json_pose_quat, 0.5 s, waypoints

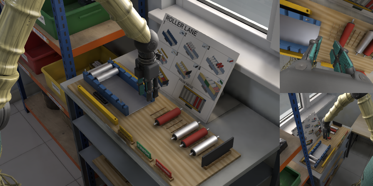R 614 -435 122, 0 1 -100, -29 -96 -1, 36. Camera -384 -1183 1128, 61 48 -63, 59 -81 -5
{"arm": {"position": [0.614, -0.435, 0.122], "rotation": [0.005, -0.990, 0.144, -0.001], "gripper": 0.036}}

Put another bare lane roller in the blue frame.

{"arm": {"position": [0.572, -0.606, 0.111], "rotation": [0.001, -0.989, 0.145, -0.001]}}
